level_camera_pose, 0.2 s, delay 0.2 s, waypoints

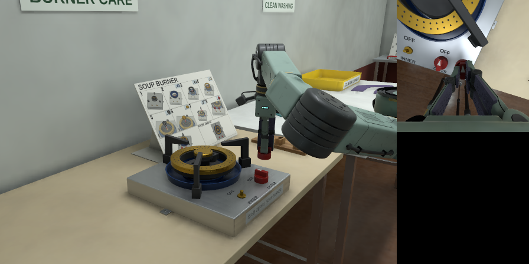R 183 345 935, 0 100 1, 31 -1 95, 11. Base. Camera 479, 0 31 95, 100 1 0
R546586484500600501531499595011 B500500500

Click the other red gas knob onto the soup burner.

R531584456500600500555500583000
